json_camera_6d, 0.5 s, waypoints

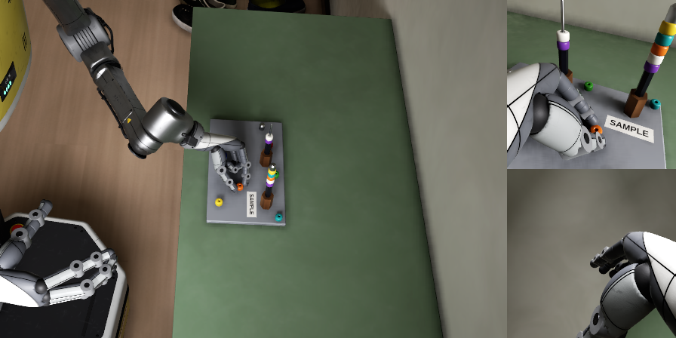R -242 85 1015, 64 -63 44, 77 57 -29, 104, tips 9 -10 133, 25 112 135, 7 113 135, -11 113 131. L -34 31 1739, 30 90 33, -82 42 -40, 3, tips 16 -37 135, 17 -65 136, 7 -47 80, -11 -44 71. Base. Camera 1444, 9 -59 -80
{"right": {"position": [-0.242, 0.085, 1.015], "rotation": [0.070, -0.523, -0.849, 0.767, 0.572, -0.289], "gripper": 0.104, "thumb": [0.009, -0.010, 0.133], "index": [0.025, 0.112, 0.135], "middle": [0.007, 0.113, 0.135], "ring": [-0.011, 0.113, 0.131]}, "left": {"position": [-0.034, 0.031, 1.739], "rotation": [0.494, 0.148, -0.857, -0.817, 0.416, -0.399], "gripper": 0.003, "thumb": [0.016, -0.037, 0.135], "index": [0.017, -0.065, 0.136], "middle": [0.007, -0.047, 0.080], "ring": [-0.011, -0.044, 0.071]}, "base": [0.000, 0.000, 0.000]}

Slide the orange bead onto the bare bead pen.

{"right": {"position": [-0.242, 0.085, 1.016], "rotation": [0.069, -0.523, -0.850, 0.768, 0.572, -0.290], "gripper": 0.104, "thumb": [0.009, -0.010, 0.133], "index": [0.025, 0.112, 0.135], "middle": [0.007, 0.113, 0.135], "ring": [-0.011, 0.113, 0.131]}, "left": {"position": [-0.027, 0.005, 1.728], "rotation": [0.496, 0.146, -0.856, -0.813, 0.423, -0.400], "gripper": 0.000, "thumb": [0.017, -0.050, 0.130], "index": [0.019, -0.053, 0.131], "middle": [0.007, -0.047, 0.075], "ring": [-0.011, -0.044, 0.066]}, "base": [0.000, 0.000, 0.000]}
